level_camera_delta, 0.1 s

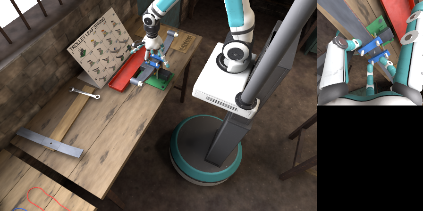R -35 868 869, 0 100 0, 47 0 88, 63, tips 0 -46 147, 111 -36 131, 20 27 147, -22 30 147, -112 -36 130. Base. Camera 1923, 0 85 53, 100 0 0

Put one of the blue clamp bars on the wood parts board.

R500500500500500500486t500511499i501500499m497496500r504494499l499500499 B500500500
